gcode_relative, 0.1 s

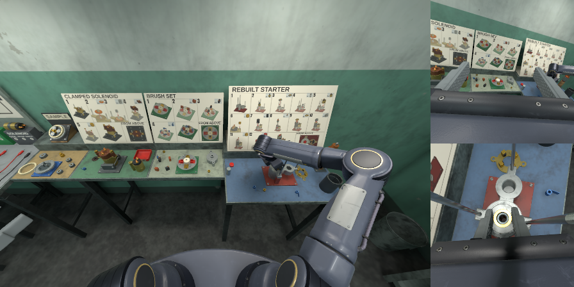R 544 -324 99, 15 -56 -82, -96 -27 0, 30. L 160 386 454, 95 -30 -7, -28 -94 20, 110. Base. Head 0 45. Camera 52 0 749, 71 0 -71, 0 -100 0

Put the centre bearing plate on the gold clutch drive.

T1 G91 G1 X-0.3 Y-0.1 Z-0.1 A0.2 B0.0 C0.0 S45.2
